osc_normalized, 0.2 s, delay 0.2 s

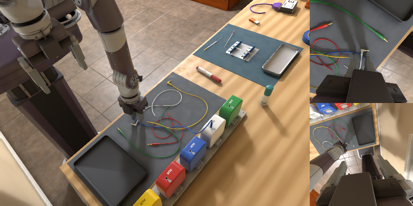R 347 50 379, 0 0 -100, 0 -100 0, 94. L 341 210 25, -1 0 -100, -94 -33 1, 24. Camera 809 -29 720, -52 37 -77, 69 72 -12

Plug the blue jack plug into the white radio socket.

[-0.002, -0.001, 0.000, 0.000, 0.000, 0.000, -1.00, -0.002, -0.004, 0.095, 0.000, 0.000, 0.000, 0.49]
